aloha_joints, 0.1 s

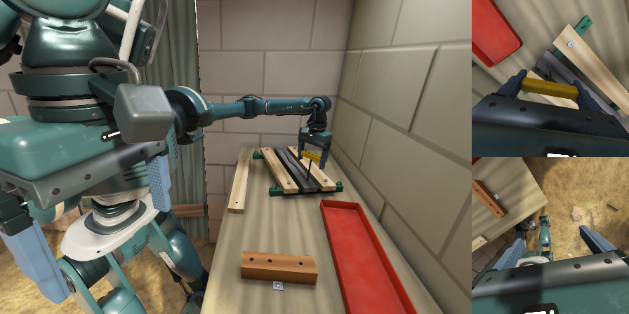R joints 126 61 -86 118 -56 112 -116, 320 -252 1161, 0 0 -100, 0 -100 0, 110. L joints 71 74 -62 93 -94 100 76, 436 452 962, -1 -1 -100, -86 51 0, 89. Torso joints 372. Base. Camera 496 -360 1322, -38 83 -41, 91 42 0
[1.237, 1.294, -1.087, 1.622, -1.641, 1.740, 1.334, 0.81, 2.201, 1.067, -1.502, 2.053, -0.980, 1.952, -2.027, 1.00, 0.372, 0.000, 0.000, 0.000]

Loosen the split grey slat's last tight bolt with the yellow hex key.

[1.224, 1.298, -1.077, 1.626, -1.642, 1.732, 1.839, 0.72, 2.198, 1.069, -1.504, 2.056, -0.982, 1.949, -2.027, 1.00, 0.373, 0.000, 0.000, 0.000]
